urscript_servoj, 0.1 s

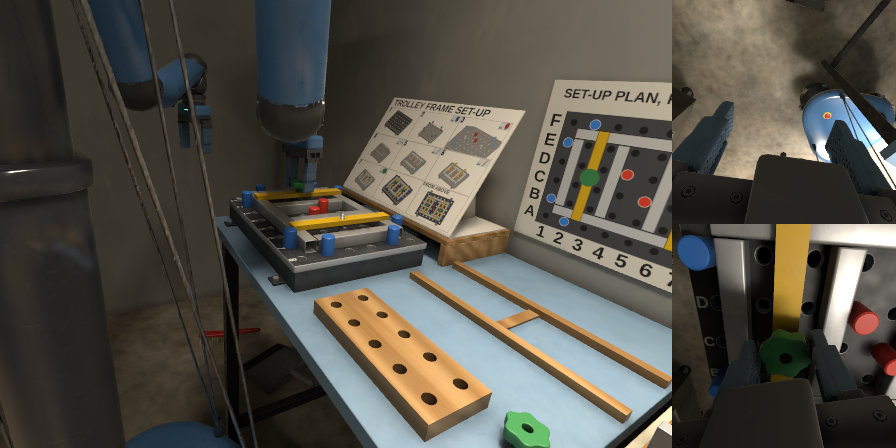R joints -37 13 89 0 -102 46, 430 43 106, 0 0 -100, -17 -99 0, 52. L joints 35 13 94 0 -107 -35, 433 464 132, 0 0 -100, 0 -100 0, 94. Torso joints 832. Base. Camera -244 -519 331, 78 52 -34, 58 -81 9
servoj([-0.6383, 0.2219, 1.5562, -0.0016, -1.7744, 0.8080]) # right
rq_move(114) # right
servoj([0.6132, 0.2246, 1.6347, -0.0001, -1.8596, -0.6132]) # left
rq_move(0) # left
set_torso([0.832])
set_base([0.000, 0.000, 0.0000])

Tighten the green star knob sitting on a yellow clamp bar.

servoj([-0.6417, 0.2243, 1.5521, -0.0079, -1.7760, 0.3302]) # right
set_base([0.000, 0.000, -0.0002])
